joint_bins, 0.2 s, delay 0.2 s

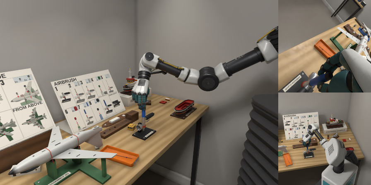R joints 48 22 64 53 -102 -69, 571 -312 158, 0 0 -100, 33 94 0, 9, tips 14 34 124, 24 58 126, 6 58 125, -10 40 61, -21 39 55. Torso joints 399. Base. Camera 641 625 538, -5 -95 -31, -100 5 0

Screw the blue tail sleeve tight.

106 118 162 77 150 210 0 128 128 128 128 128 128 128 128 128 128 128 127 128 128 128 128 128 128 128
